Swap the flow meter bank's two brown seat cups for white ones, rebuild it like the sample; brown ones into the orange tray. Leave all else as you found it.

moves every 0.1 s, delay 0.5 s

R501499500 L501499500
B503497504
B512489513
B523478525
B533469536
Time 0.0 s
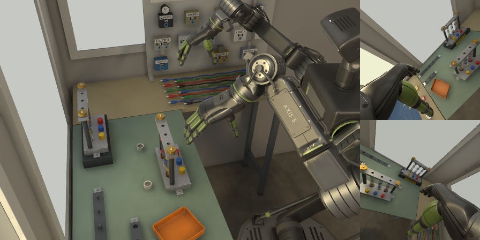C538 R516648521500600500400500499096t515488623i521606624m504606625r487607622l472604602e572634583 L521641413501600500600499500096t515512623i521394624m504394625r487393622l472396602e582631359

B540463543
B543461546
B541462545
B536467540
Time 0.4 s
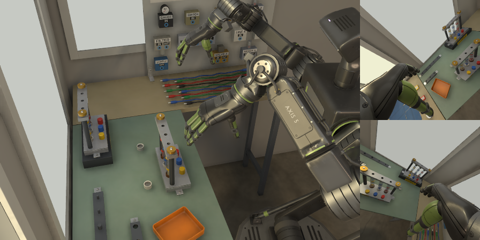C538 R511647519499600501400499495096t515488623i521606624m504606625r487607622l472604602e563634585 L520641412500600501600500504096t515512623i521394624m504394625r487393622l472396602e582631362

B528475531
B517485519
hold
hold
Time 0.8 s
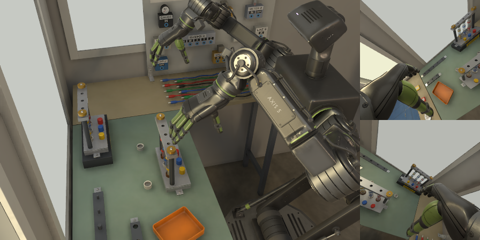C538 R486649521500600500402500482096t515488623i521606624m504606625r487607622l472604602e531634590 L508641416501600500598499517096t515512623i521394624m504394625r487393622l472396602e579631372

hold
hold
hold
hold
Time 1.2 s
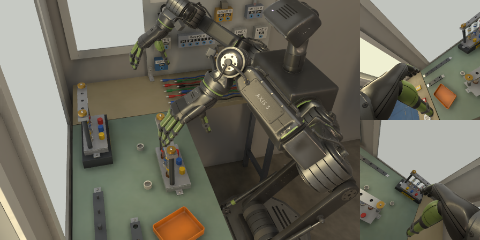C538 R474649518500600500403500476096t515488623i521606624m504606625r487607622l472604602e516634591 L504641415501600500597499524096t515512623i521394624m504394625r487393622l472396602e578631376

hold
hold
hold
hold
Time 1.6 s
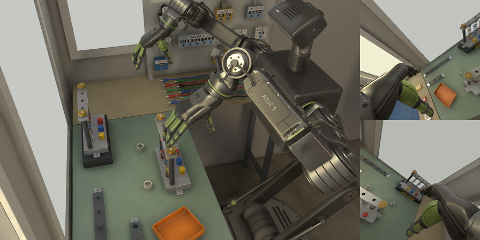C538 R477648517499600500403500476096t515488623i521606624m504606625r487607622l472604602e516634591 L506641414501600500597499523096t515512623i521394624m504394625r487393622l472396602e578631376

hold
Ri499500500m500490500r500497501
Ri497500500m500466493r500476499l501488505
Ri495500500m501446471r501442481l505457504
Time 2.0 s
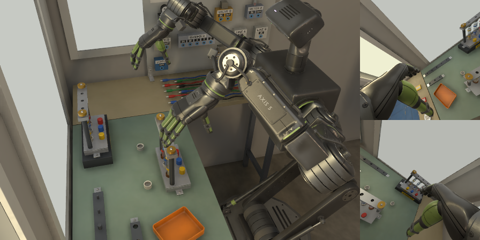C538 R476648518500600500403500476096t515488623i521606624m504606625r487607622l472604602e516634591 L505641414501600500597499523096t515512623i521394624m504394625r487393622l472396602e578631376

Ri495500500m502453457r502442455l507438480
Rm501475463r503465451l505452456
Rm501493482l502481459
Rm501498493l500499478
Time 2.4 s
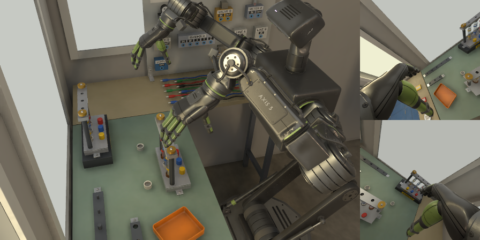C538 R476648518500600500403500476096t515488623i520606624m504599625r487604622l472604603e516634591 L505641414501600500597499523096t515512623i521394624m504394625r487393622l472396602e578631376

Rm500500495r500500494l501501493
Rm500500496r500501496l501501496
Rl501500498 Li499500500m500504500
Rl500500499 Li498500500m500524497r500516501l500505502
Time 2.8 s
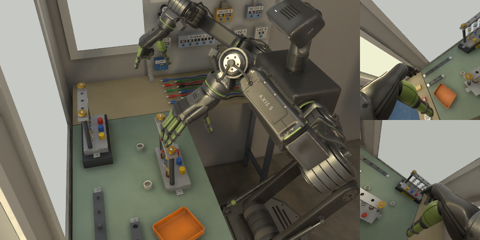C538 R476648518500600500403500476072t515488623i515605624m506544581r490540575l479537574e516634591 L505641414501600500597499523096t515512623i521394624m504394625r487393622l472396602e578631376

Li496500500m501550480r500543492l502529507
Li495500500m502553456r502561465l506557491
Lm502532458r503546448l507557463
Lm501511476l504530455
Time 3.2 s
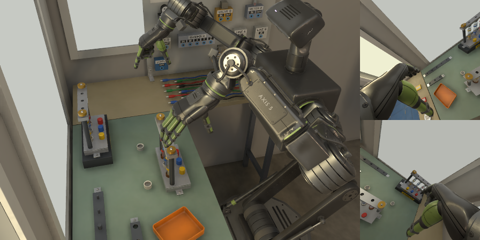C538 R476648518500600500403500476072t515488623i515605624m506544575r490540567l479539560e516634591 L505641414501600500597499523096t515512623i521394624m504394625r487393622l472396602e578631376

Lr501503482l500506469
Lm500501495l500500490
Lr500499496l501500496
hold
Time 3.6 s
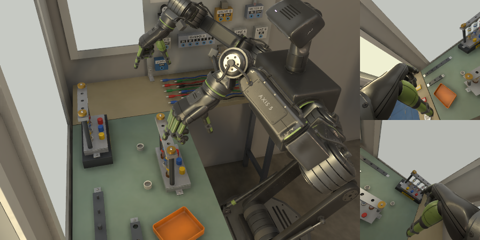C538 R476648518500600500403500476072t515488623i515605624m506544575r490540566l479539560e516634591 L505641414501600500597499523072t515512623i516396624m506454585r489458587l478455592e578631376

Lr500500498
Lr500500499
hold
hold
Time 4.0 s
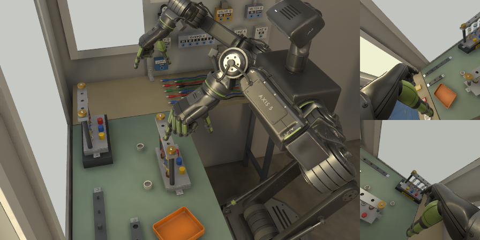C538 R476648518500600500403500476072t515488623i515605624m506544575r490540566l479539560e516634591 L505641414501600500597499523071t515512623i515396624m506456575r490460569l479462562e578631376

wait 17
R502505496500501500500t500506502i500488502 L499505506500504500500t500493501i500507501
R504511492500503500500t500512502i500483502 L497512513500507501500t500488501i500512501
R505515488500504501500t500511501i500485501 L495518519500511501500t500486501i500511500
R506517487500505501500t500511500i500489500 L494521522500513501500t500487500i500506499
R507519485500505501500t500509500i500489500 L494523524500515501500t500487500i500508499
R507521483500506501500t500510500i500489500 L493524526500515501500t500487500i500511500
